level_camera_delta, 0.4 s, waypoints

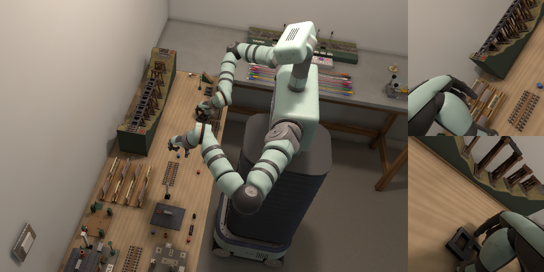R 85 1376 1289, 0 100 0, -81 0 59, 32, tips 13 9 105, 13 70 105, 5 37 62. L -23 1162 891, 0 100 0, 91 0 -42, 39, tips 13 -4 104, 13 -74 105, 5 -36 62. Base. Camera 1394, 5 76 64, 100 -7 0

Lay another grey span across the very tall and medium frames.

R500507500500499500498t500502500i500498500m500499500 L500500500500500500501t500500500i500500500m500500500 B500500500
